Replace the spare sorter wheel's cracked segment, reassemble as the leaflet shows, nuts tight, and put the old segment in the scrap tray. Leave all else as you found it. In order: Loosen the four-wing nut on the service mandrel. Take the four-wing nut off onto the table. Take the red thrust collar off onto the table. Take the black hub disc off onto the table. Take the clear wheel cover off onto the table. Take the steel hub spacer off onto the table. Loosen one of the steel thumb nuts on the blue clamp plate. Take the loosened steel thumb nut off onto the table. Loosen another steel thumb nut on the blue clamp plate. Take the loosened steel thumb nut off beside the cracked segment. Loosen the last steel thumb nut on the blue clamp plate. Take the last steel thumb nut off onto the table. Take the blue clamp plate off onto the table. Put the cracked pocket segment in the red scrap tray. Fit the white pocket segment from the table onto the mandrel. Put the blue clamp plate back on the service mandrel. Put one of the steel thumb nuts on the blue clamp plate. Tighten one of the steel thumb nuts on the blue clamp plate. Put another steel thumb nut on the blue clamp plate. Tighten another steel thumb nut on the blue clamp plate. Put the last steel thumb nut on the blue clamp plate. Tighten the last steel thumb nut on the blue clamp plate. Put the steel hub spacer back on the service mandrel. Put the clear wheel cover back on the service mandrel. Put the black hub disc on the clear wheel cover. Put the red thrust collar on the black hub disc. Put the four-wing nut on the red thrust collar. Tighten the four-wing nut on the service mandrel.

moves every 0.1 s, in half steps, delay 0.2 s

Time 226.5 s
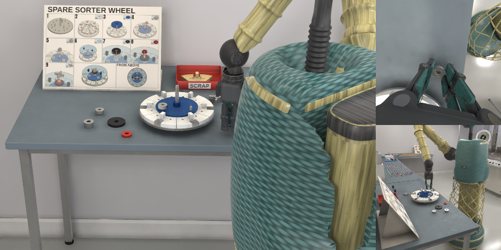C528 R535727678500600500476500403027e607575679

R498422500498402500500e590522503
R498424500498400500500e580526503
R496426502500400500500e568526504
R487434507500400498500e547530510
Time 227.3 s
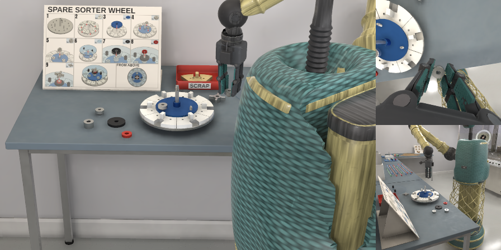C528 R532698679500600500593500464026e638585681

R433498537500398500500e453536536
R431500538500398500500e447536534
R430500540500400502500e447536532
R435504537500400502500e451536530
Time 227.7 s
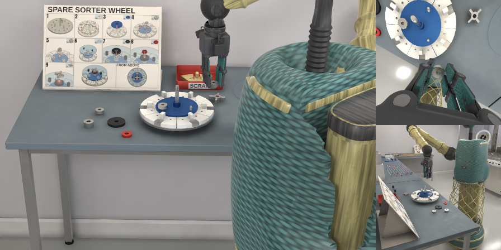C528 R519695687501600500593499538026e631592688

R443512533500400502500e453538528
R456522524500412502500e464536523
R477530510500434500500e480534518
R494528501500458500500
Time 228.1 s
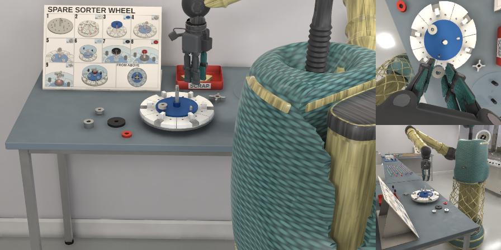C528 R506697695500600500543500590026e620600694

R500520498500480502500
R500510498500492502500
hold
hold
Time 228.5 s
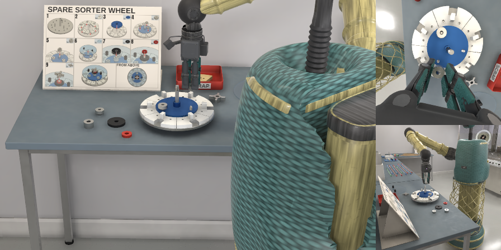C528 R504702696500600500517500598026e617605697

hold
hold
R500500500
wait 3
R500508498
R502522498
R500540498
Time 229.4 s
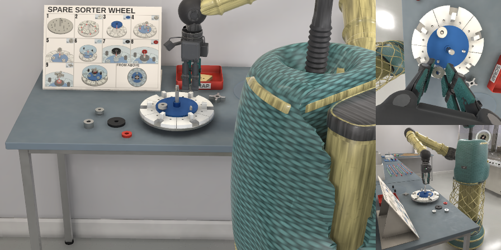C528 R504703696500600500517500599026e617606698

R500550498
R500548498
R500538500e491518509
R500528500e493516507
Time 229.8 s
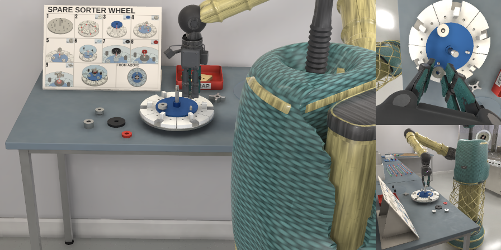C528 R504711696500600500517500599026e615608699

R500522500e496512506
R500520498e496510504
R502518498e494508503
R502510498e496504502
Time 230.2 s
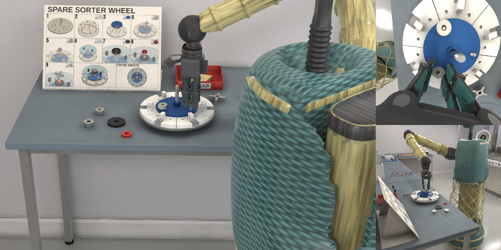C528 R504717696500600500517500599026e613611700

Re498504502
hold
hold
R502508498500526498500
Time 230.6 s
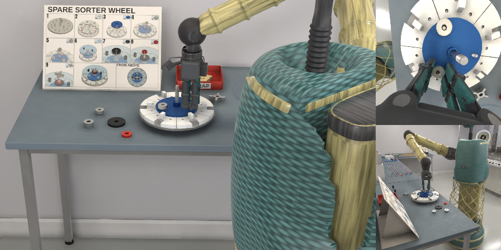C528 R504719696499600500517500599026e613612701

R502508498500554498500
R502506498500578500500e491484493
R502506498500594500500
R502506498500604498500e485474489
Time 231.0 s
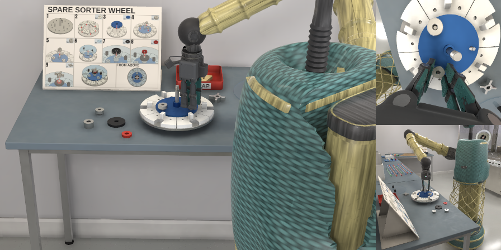C528 R504719696500600500542500591026e612610700

R500504498500608498500
R500504498500610500500e481470486
R500504498500610500500
R500504498500610498500e475466482
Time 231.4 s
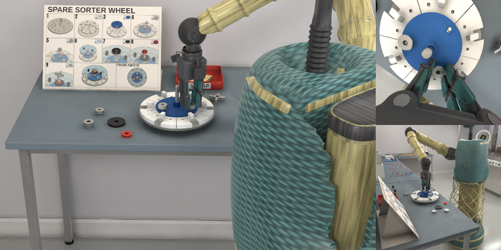C528 R504719696500600500593500537026e609604698

R498504498500610498500
R498504498500612500500e470460477
R498504498502610500500
R498504498502610498500e464458473
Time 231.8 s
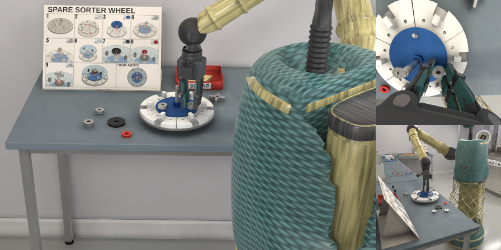C528 R504719696500600500591500457026e605597694

R498504498500612498500
R498504498500612500500
R498504498500616500500e449450458
R500504500502618498500e446452455
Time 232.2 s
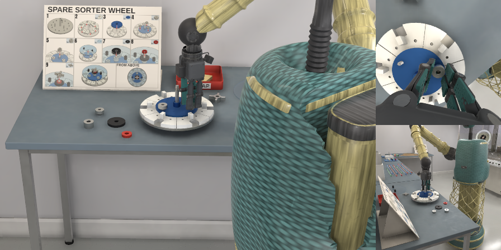C528 R504719696500600500530500405026e598588688

R500504500500620498500
R500504500500622498500
R500504500502620498500e427454440
R500502500502622498500
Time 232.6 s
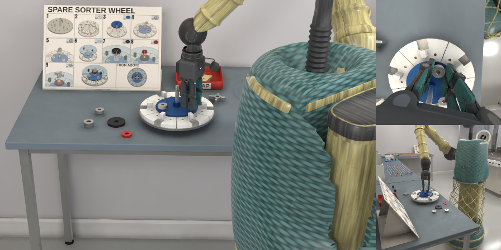C528 R504719696499600499446499416026e588577679

R500502500500620498500
R500502500500620496500e421470435
R500502500502622496500
R500500500502620498500
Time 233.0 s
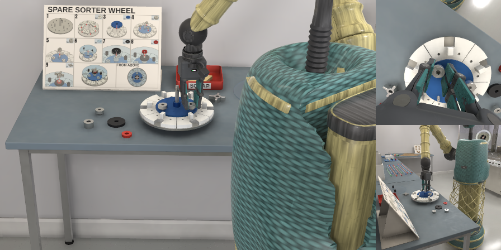C528 R504719696499600499401499489026e574568666

R500500500502620498500e425484436
R500500500500620496500
R500500500500620498500
R500498500500620498500e427498436
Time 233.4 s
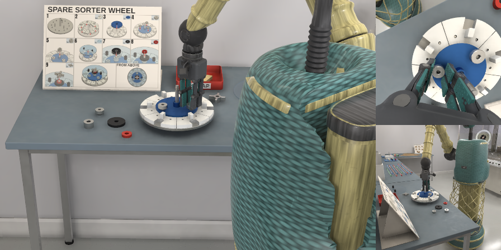C528 R504719696499600500430499571026e559564653

R500498500500618496500
R500498500500616496500e429508436
R500496500500598498500
R500496500502574498500
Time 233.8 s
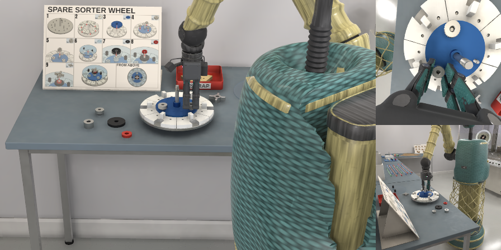C528 R504719696499600499511501599026e544563640

R500496500502542498500
hold
hold
R500496498500500498510
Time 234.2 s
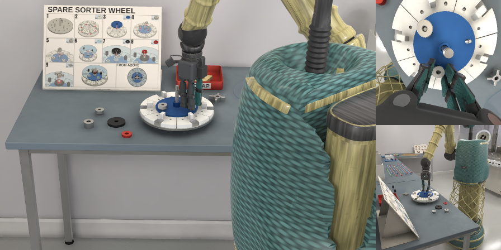C528 R504719696499600500555501584026e535565631

R500496498500500498508
R500498500
hold
R502502500500498500500
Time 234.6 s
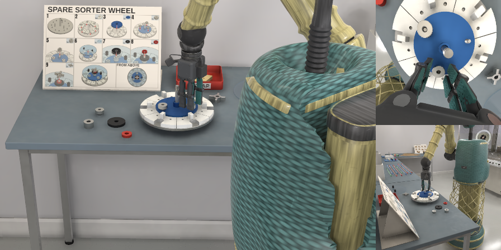C528 R504719696500600500555500584034e534565631

R502500498500480500500
R500500498500454500500
R500500500500424500500e547488542
R500500500500398502500
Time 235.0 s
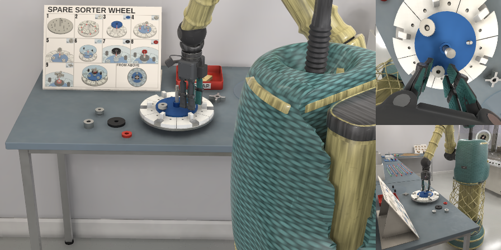C528 R504719696500600500546500589034e535565631

R500500500498384502500
R500500500498382500500
R500500500500382500500e567502560
R500500500500382500500
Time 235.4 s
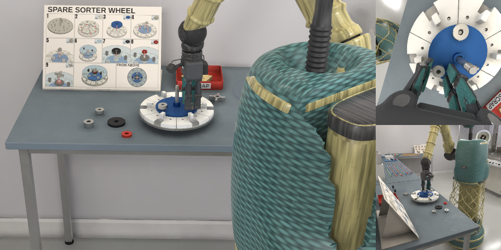C528 R504719696500600500471500596034e546563642

R500500500498382500500
R500500500498382500500e571516564
R500500498498382500500
R500500498500382502500e575526564
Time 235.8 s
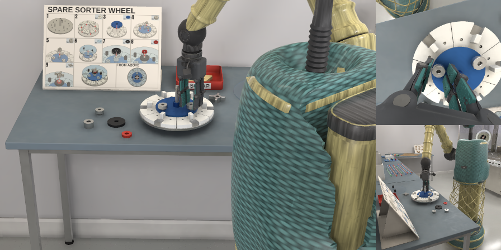C528 R504719696500600500407500538034e560564654

R500500500500382502500
R500500500498380500500
R500500500498382500500e567542560
R498500500500382500500e567548558
